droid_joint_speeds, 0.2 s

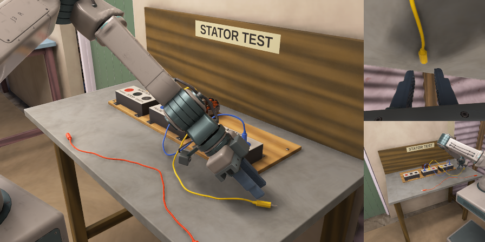R joints -25 67 -56 119 -41 -12 -66, 513 -294 48, 23 -67 -71, 94 34 -1, 27. Torso joints 566. Base. Camera -66 -541 491, 72 55 -43, 60 -80 -2

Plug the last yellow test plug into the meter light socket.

[0.02, 0.12, 0.00, -0.04, 0.06, -0.06, 0.02, 0.75, 0.000, 0.000, 0.000, 0.00]
